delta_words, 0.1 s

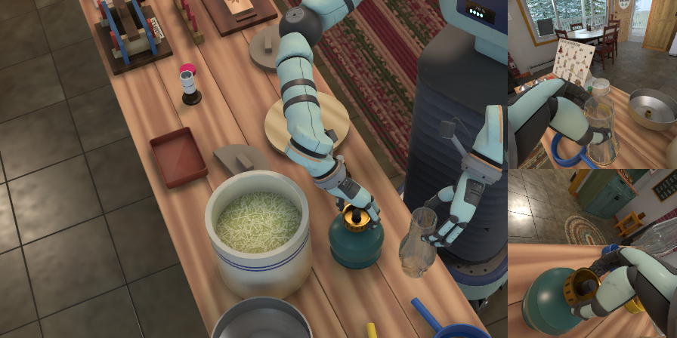R 79 1235 765, 0 100 0, 83 0 -56, 54, tips 12 6 104, 18 72 105, 3 72 105. L 182 1053 624, -64 77 2, 2 -1 100, 36, tips 13 -14 105, 18 -63 105, 3 -62 106. Base. Camera 1367, -8 81 58, 99 10 0

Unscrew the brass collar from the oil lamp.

R right 1 down 1 cw 8 open 3t501499500i500503500m500502500 L right 0 close 15t501488498i499508499m500503499 B500500500
